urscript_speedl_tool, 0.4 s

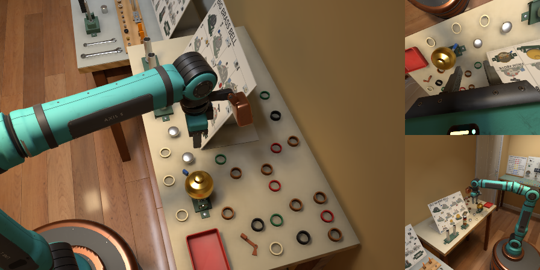R -21 793 570, 0 100 1, -18 -1 98, 50. Camera 959, 0 81 58, 100 0 0

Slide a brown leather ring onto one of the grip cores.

speedl(in_tool([-0.169, -0.063, 0.136, 0.00, 0.00, 0.00]), a=5)
rq_move(140)
